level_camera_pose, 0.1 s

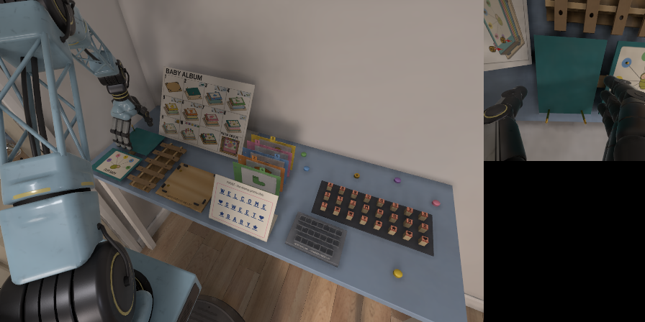R -488 687 833, -1 100 -3, -43 -3 -90, 141, tips 0 -83 176, 30 81 179, 0 81 179, -30 81 179. Base. Camera 1540, -3 73 68, 100 4 0
R378672458499600497457497410141t500500500i500500500m500500500r500500500 B500500500

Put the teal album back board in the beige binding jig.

R378676458499600498457497410141t500500501
